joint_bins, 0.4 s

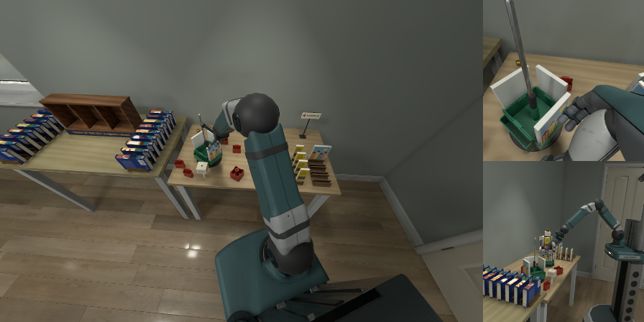R joints -6 35 101 13 61, 672 97 233, 11 54 -84, 71 -63 -31, 48, tips 15 15 124, 21 79 125, 4 78 125. Torso joints 646. Base. Head -19 50. Camera 13 148 873, 60 -21 -77, -32 -95 0

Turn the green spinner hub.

127 166 116 117 220 127 128 128 128 128 128 128 128 128 128 128 128 128 128 128 128
